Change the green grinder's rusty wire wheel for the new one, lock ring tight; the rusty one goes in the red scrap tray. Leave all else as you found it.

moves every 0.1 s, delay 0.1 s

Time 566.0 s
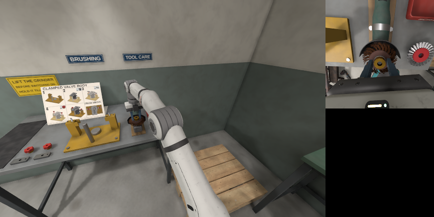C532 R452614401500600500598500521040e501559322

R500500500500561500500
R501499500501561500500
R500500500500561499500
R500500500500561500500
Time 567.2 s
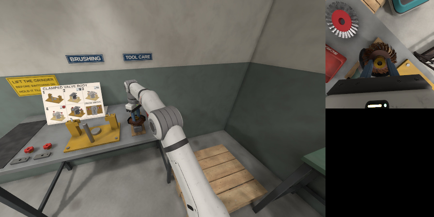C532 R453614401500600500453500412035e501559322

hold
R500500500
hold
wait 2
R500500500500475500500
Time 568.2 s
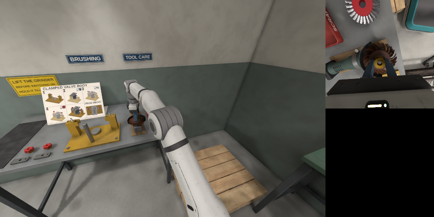C532 R453614401500600500518500402031e501559321

R500500500499439500500
R500500500499439500500
R500500500499439500500
R500500500499439500500
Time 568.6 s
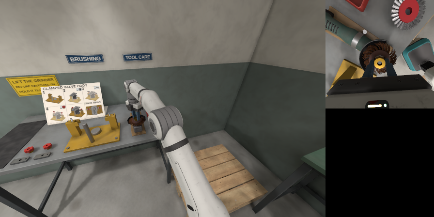C532 R452614401500600501593500463031e501559321

R500500500499439500500
R500500500499439500500
R500500500499438500500
R500500500499438500500
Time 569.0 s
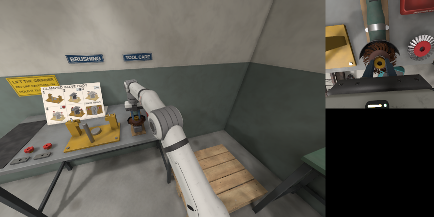C532 R452614401500600501587500549031e501559321

R500500500499439500500
R500500500499439500500
R500500500499439500500
R501500500499439500500
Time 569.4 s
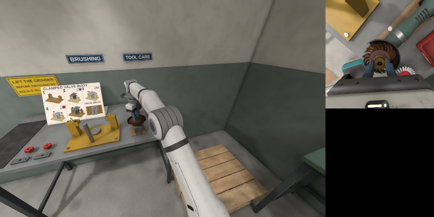C532 R452614401500600501517499599031e501559322

R501500500499439500500
R501500500499439500500
R501500500499439500500
R501500500499439500500
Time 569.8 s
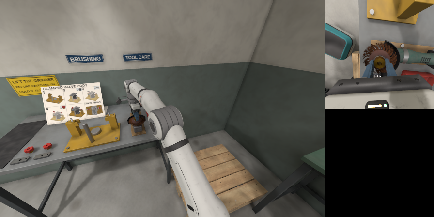C532 R452614401500600501434499575031e501559321

R500501500499439500500
R500501500499439500500
R500501500499441500500
R500501500499453500500
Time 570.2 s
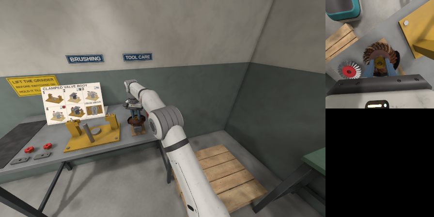C532 R452614401500600500400500497031e501559321

R500501500499469500510
R500501500500484500509
hold
hold
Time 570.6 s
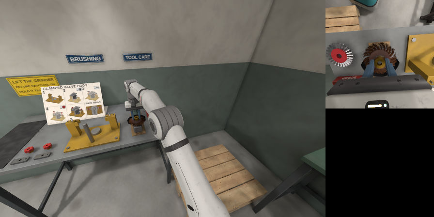C532 R453614401500600501405500468040e501559321

R500499500
hold
hold
hold
R500500500500525499500
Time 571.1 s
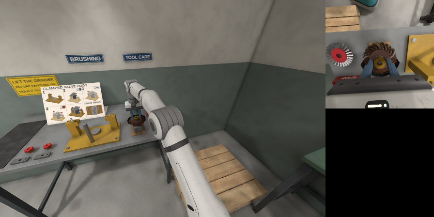C532 R453614401500600500405500468040e501559321

R500500500500550499500
R500500500500560500500
R500499500500561500500
R500499500500561500500
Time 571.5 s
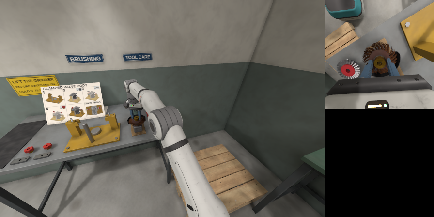C532 R453614401500600500406500535040e501559322

R500500500501561500500
R500500500501561499500
R500499499500561499500
R500500500500561500500
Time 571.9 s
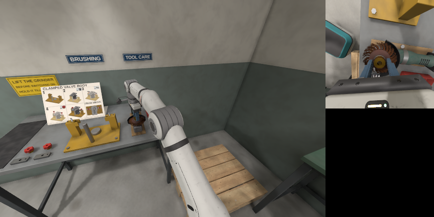C532 R452614401500600500468500595040e501559322

R500500500500561500500
R500500500500561500500
R500500500500561500500
R500499499501561500500
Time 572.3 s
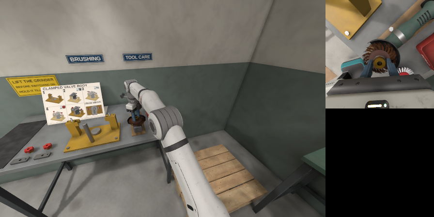C532 R452614401500600500544500590040e501559322

R500499499500561499500
R500500500500561499500
R500500501500561500500
R500500500501561500500
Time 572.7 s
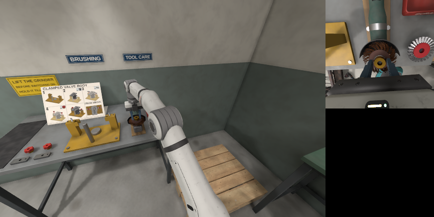C532 R453614401500600500599500511040e501559322

R500500500501561500500
R500500499500561500500
R500499499500561500500
R500500500500561500500
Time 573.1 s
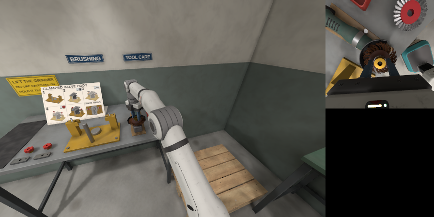C532 R452614401500600500571500429040e501559322

R500500500500561500500
R500500500501561499500
R500499500501558499500
R500499500500545500500
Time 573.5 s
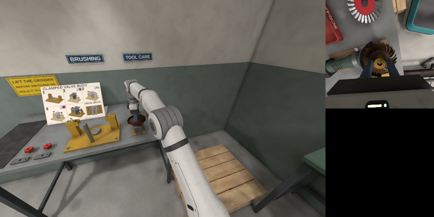C532 R453614401500600500501500400040e501559322

R501500500500531500460
R500500500500516500500
hold
hold
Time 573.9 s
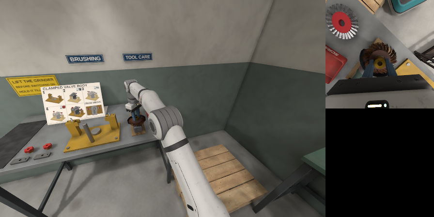C532 R453614401500600500453500412031e501559322

hold
hold
R500499500500475500500
R500499500500450501500
R500499500500440501500
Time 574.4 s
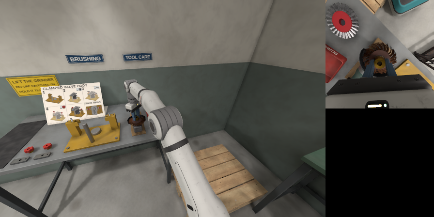C532 R453614401500600500465500406031e501559322

R500499500500440501500
R500499500499439501500
R500499500499439500500
R500500500499439500500
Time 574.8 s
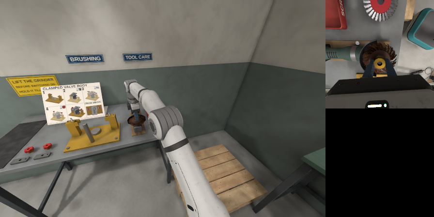C532 R453614401500600500550500413031e501559321

R500500500499439500500
R500500500499439500500
R500500500499439500500
R500500499499439500500
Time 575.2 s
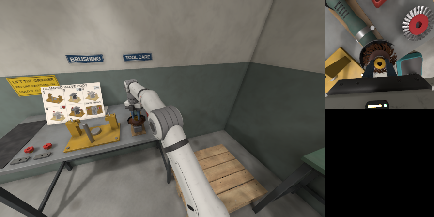C532 R452614401500600501600500495031e501559321

R500500499499439500500
R500500500499439500500
R500500500499438500500
R500500500499438500500
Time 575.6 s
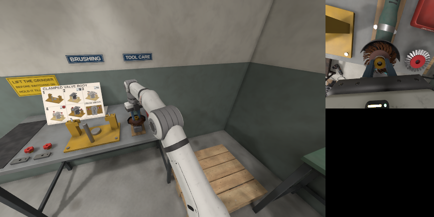C532 R452614401500600501574500567031e501559321

R500500500499439500500
R500500500499439500500
R500500500499439500500
R500500500499439500500
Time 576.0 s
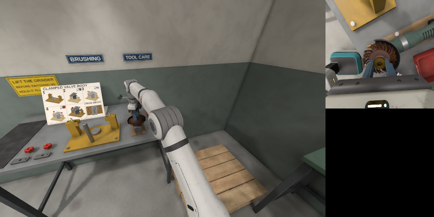C532 R452614401500600501483499599031e501559321

R500500500499439500500
R500500500499439500500
R500500500499439500500
R500500500499439500500
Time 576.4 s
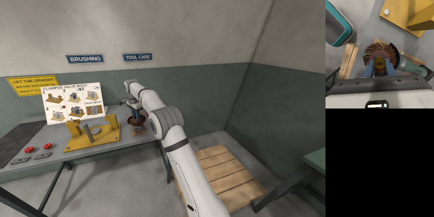C532 R452614401500600501413499549031e501559321

R500500500499441500500
R500500500500454500500
R500500500500469500510
R500500500500484500509
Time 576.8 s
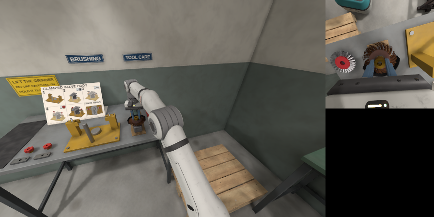C532 R452614401500600500403500477031e501559321

hold
hold
hold
hold
R500499500500525500500
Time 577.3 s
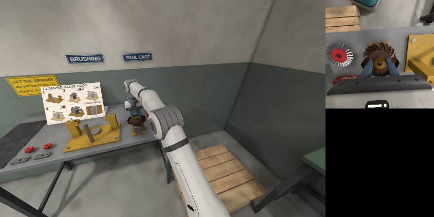C532 R452614401500600500405500468040e501559321

R500499500500550499500
R500499500500560499500
R500500500500561500500
R500500500501561500500
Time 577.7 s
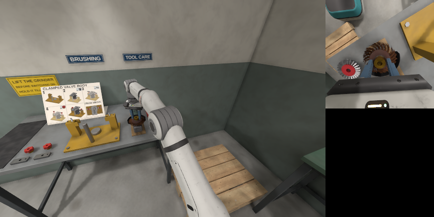C532 R453613401500600500403500524040e501559322

R500500500501561500500
R500499500500561500500
R501499500500561500500
R500500500500561499500
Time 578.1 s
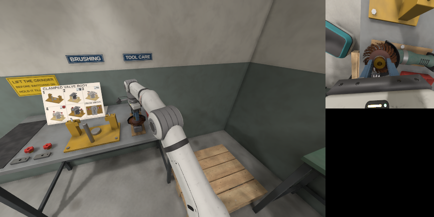C532 R452613401500600500458500591040e501559321

R500500499500561499500
R500500500500561500500
R500500500501561500500
R500500500500561500500
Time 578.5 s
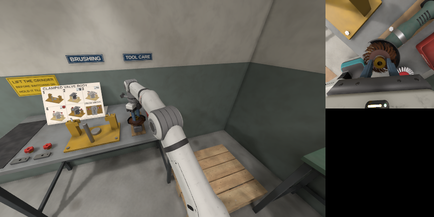C532 R453613401500600500554500584040e501559321

R500499500500561500500
R500499500500561500500
R500500500500561499500
R500500500500561499500
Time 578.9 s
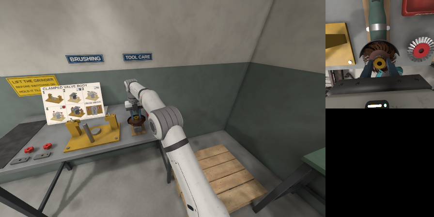C532 R453613401500600500598500522040e501559322

R500500500501561500500
R500500499501561500500
R500499499501561500500
R500500500500561500500
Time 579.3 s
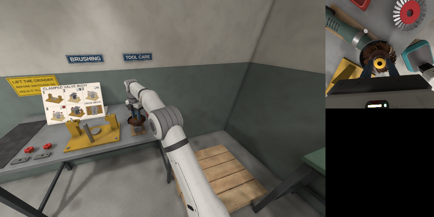C532 R453613401500600500571500429040e501559321

R500500500500561500500
R500500500500561500500
R500500500500558500500
R500499500501546500500
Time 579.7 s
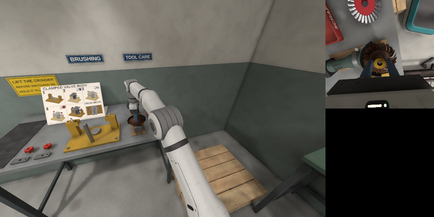C532 R453614401500600500501500400040e501559322

R500499500501531499460
R500499500500515500500
R500500500500505500500
hold
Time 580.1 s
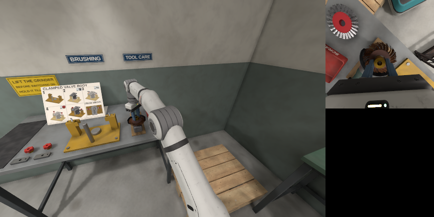C532 R452613401500600500453500412031e501559321

hold
hold
R500500500500475500500
R500500500500450500500
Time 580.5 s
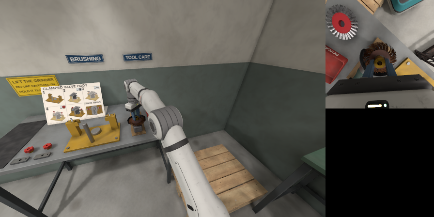C532 R452613401500600500464500407031e501559322

R500500500499439500500
R500500500499439500500
R500500500499439500500
R500500500499439500500
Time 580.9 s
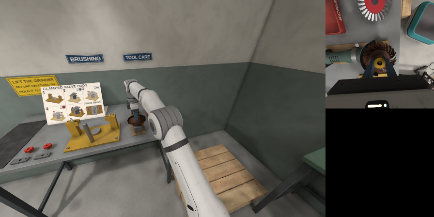C532 R452613401500600501550500413031e501559321

R500500500499439500500
R500500500499439500500
R500500500499439500500
R500500500499439500500
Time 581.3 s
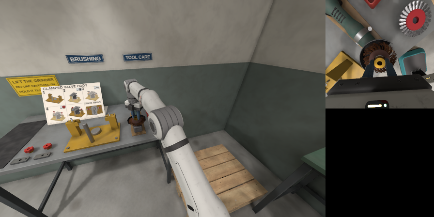C532 R452613401500600501599500484031e501559321

R500500500499439500500
R500500500499439500500
R500500500499439500500
R500500500499439500500
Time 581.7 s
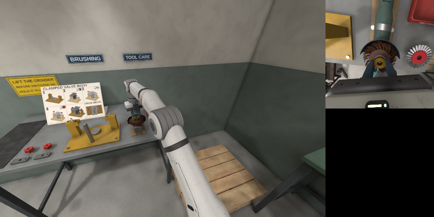C532 R452613401500600501581500558031e501559321

R500500500499439500500
R500500500499438500500
R500500500499438500500
R500501500499439500500
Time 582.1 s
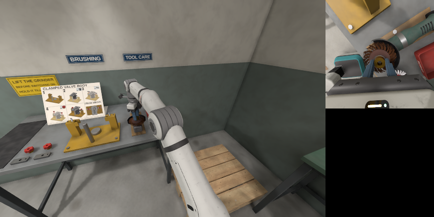C532 R453613401500600500494500600031e501559322

R500501500499439500500
R500501500499439500500
R500501500499439500500
R500501500499439500500
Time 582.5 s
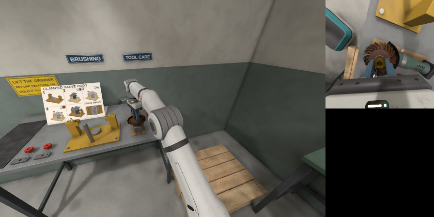C532 R452613401500600501419499558031e501559321

R500501500499439500500
R500501500499441500500
R500501500499454500500
R500501500499469500510
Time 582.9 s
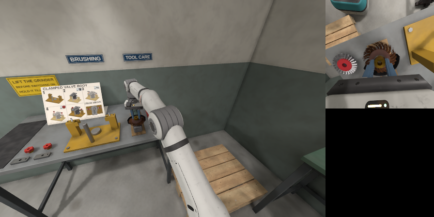C532 R452613401500600501402500482031e501559321

R500501500499484500509
hold
hold
hold
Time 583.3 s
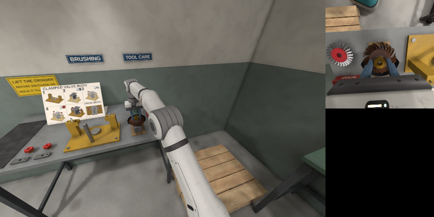C532 R452613401500600500405500468040e501559322

hold
R500499500500525499500
R500499500500550499500
R500499499501560500500
R501500499501560500500
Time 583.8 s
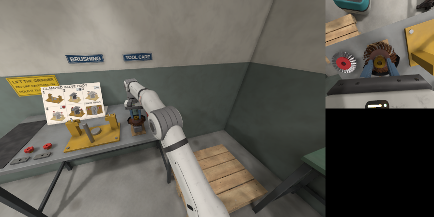C532 R452613401500600500401500513040e501559322

R500499499500561500500
R500500500500561500500
R500500500500561499500
R500499500500561499500
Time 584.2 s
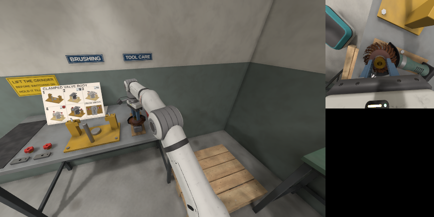C532 R453613401500600500448500585040e501559321

R500500500500561500500
R500500500501561500500
R500499500501561500500
R500500500500561500500
